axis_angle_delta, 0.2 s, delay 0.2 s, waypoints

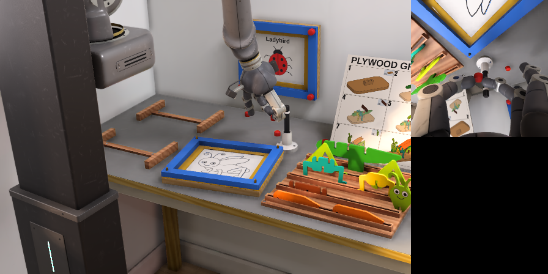R 562 -154 128, 31 -19 -93, 52 86 0, 12, tips 0 -21 159, 30 94 176, 0 14 160, -30 95 176. Base. Camera -881 -1006 826, 72 55 -41, 59 -81 -6

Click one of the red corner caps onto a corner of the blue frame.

position: -1.6 -2.2 -5.6; rotation: 0.01 0.00 -1.00 4.3; gripper: 0.0; thumb: 0.0 1.0 -0.5; index: 0.0 0.0 0.0; middle: 0.0 -1.4 -0.8; ring: 0.0 0.0 0.0
base: 0.0 0.0 0.0
